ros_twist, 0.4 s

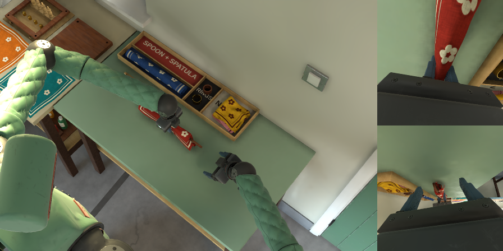R 662 -166 75, 10 67 -74, -99 0 -14, 91. L 699 90 19, 9 0 -100, 100 0 9, 20. Base. Camera 16 -562 1809, 36 30 -88, 64 -77 0

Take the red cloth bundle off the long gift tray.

right_twist: {linear: {x: 0.000, y: 0.000, z: 0.000}, angular: {x: 0.00, y: 0.00, z: 0.00}}
right_gripper: {position: 0.091}
left_twist: {linear: {x: 0.000, y: 0.000, z: -0.003}, angular: {x: 0.00, y: 0.00, z: 0.00}}
left_gripper: {position: 0.038}
cmd_vel: {linear: {x: 0.000, y: 0.000}, angular: {z: 0.000}}
